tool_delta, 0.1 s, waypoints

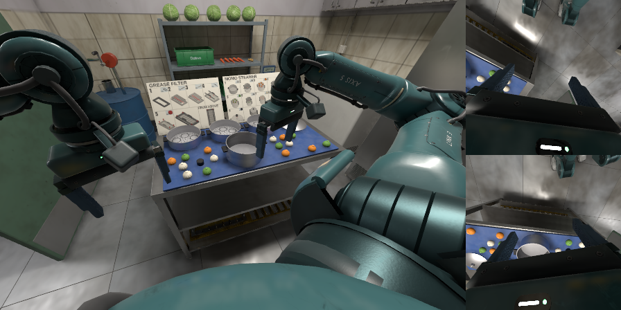R 117 256 347, 0 100 0, -78 0 -62, 110. L -186 243 180, 0 100 0, -78 0 -62, 110. Base. Head -38 40. Camera 525, 0 65 76, 100 0 0

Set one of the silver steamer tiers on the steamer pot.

R500499500 L500499500500500500500 B514475485
